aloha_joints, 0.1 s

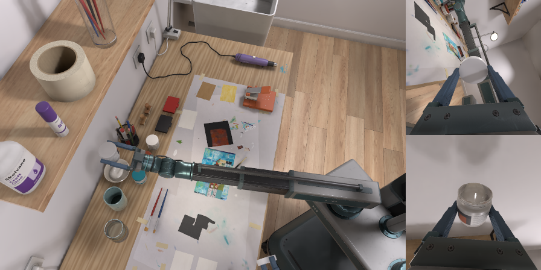R joints 38 165 164 0 20 0, 803 -756 229, 74 -58 34, 61 79 0, 66. L joints -9 60 43 90 -96 165, 487 -140 148, -26 -97 0, -25 7 97, 66. Torso joints 419. Camera 741 -158 1252, -25 -41 -88, -87 50 1
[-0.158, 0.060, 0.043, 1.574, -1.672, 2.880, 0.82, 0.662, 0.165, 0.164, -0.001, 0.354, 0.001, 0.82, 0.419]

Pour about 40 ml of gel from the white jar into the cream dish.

[-0.158, 0.060, 0.043, 1.574, -1.672, 2.880, 0.69, 0.662, 0.169, 0.167, -0.002, 0.466, 0.002, 0.70, 0.419]
